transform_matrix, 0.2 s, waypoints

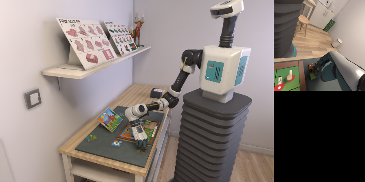R 373 -231 37, 0 0 -100, 17 99 0, 4, tips 15 37 124, 24 56 126, 6 55 125, -10 40 63, -21 39 57. Base. Camera 971 403 742, -61 -71 -36, -76 65 1
matrix: -0.985 0.172 0.001 0.373 0.172 0.985 -0.004 -0.231 -0.002 -0.004 -1.000 0.037; gripper: 0.004; thumb: 0.015 0.037 0.124; index: 0.024 0.056 0.126; middle: 0.006 0.055 0.125; ring: -0.010 0.040 0.063; little: -0.021 0.039 0.057
base: 0.000 0.000 0.000

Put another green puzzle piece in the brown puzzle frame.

matrix: -0.985 0.172 0.001 0.373 0.172 0.985 -0.004 -0.230 -0.002 -0.004 -1.000 0.040; gripper: 0.000; thumb: 0.016 0.042 0.123; index: 0.023 0.053 0.125; middle: 0.006 0.053 0.124; ring: -0.010 0.040 0.062; little: -0.021 0.039 0.056
